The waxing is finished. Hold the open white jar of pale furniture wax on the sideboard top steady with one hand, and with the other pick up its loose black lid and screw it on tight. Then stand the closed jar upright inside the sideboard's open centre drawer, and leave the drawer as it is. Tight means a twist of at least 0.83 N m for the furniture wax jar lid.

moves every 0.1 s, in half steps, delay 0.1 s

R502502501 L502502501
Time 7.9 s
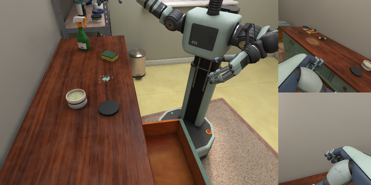C540 R467548464482531407402497518080t513490603i518589604m503590605r489590602e495558560 L566587387422549539537485592080t513510603i518411604m503411605r489410602e680567409

Rt500499500i500502500
Rt500493497i500508496m500505498r500502499
Rt499486492i500515491m500512493r500508496
R502500504t500483489i500518488m500514491r500515490
Rt498485489i500516488m500513490r500516489
Rt501491492i500508493m500511491
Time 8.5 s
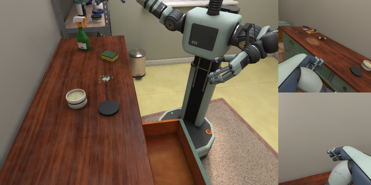C540 R467548464482531407402497518080t512475595i518602598m503602598r489600596e495558560 L566587387422549539537485592080t513510603i518411604m503411605r489410602e680567409

Ri500505494r500508494
hold
hold
Rr500501499 Lt500501500i500498500
Lt500507497i500492496m500495498r500498499
Lt500514493i500486492m500490494r500492496
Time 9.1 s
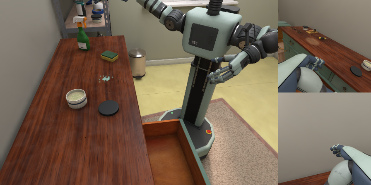C540 R467548464482531407402497518080t513469589i518610590m503610591r489611588e495558560 L566587387422549539537485592080t513511603i518411604m503410605r489410602e680567409

Lt499517489i500481487m500482488r500488493
Lt500515488i500485489m500487490r500482488
Lt499509492i500490491m500491493r500487490
Lt501504495m500494495
Lr500497496
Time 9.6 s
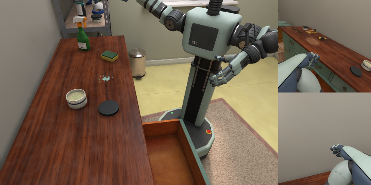C540 R467548464482531407402497518080t513469589i518610590m503610591r489611588e495558560 L566587387422549539537485592080t512530591i518392592m503394594r489392591e680567409

Ri500498501r500499500 Lr500498498
R496512495t500503503i500495504m500496503r500496503
R489526485503500500500t499505504i500494504m500495504r500495504
R480544473507502497500i500495504
R473560463507502497500t500503502m500496503r500496503
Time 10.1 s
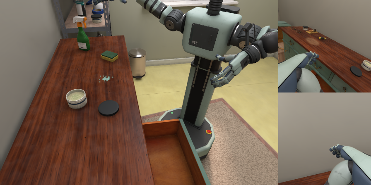C540 R466550462482531407402497518080t513471591i518606593m503608593r489608590e494559560 L566587387422549539537485592080t513531589i518390590m503389591r489389588e680567409

R467570454508502496500
R462576450510502497500t500502502
R462578450511502498500t500501500i500498501
R462580450510504497500t500509505i500492504m500497501 L502500504
R462580450510504497500t500501500i500500501m500500501
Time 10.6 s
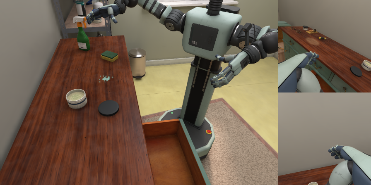C540 R455570448481541411402498520080t513475594i518603595m503604596r489604593e490559548 L566587387422549539537485592080t513531589i518390590m503389591r489389588e680567409

R460580449510502497500t500505503i500498501m500499501
R460580449510502497500t500495497i500504498m500502500
R462578450510504497500t500497499
R462578450510502497500
R462580450510502497500e491518431
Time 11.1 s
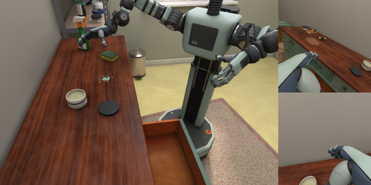C540 R445591435480549416403499523080t513476595i518603596m503604597r489604593e487561533 L566587387422549539537485592080t513531589i518390590m503389591r489389588e680567409

R464576451510502497500e492522430
R465572453510502497500
R469564458508502496500
R473558466507502497500
R477546474506502499500
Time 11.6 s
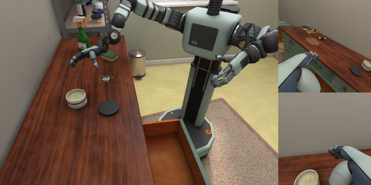C540 R435610422480557420403500524080t513475595i518603596m503604597r489604593e485567516 L566587387422549539537485592080t513531589i518390590m503389591r489389588e680567409

R481538479506502499500
R489524485
R496512495
hold
hold
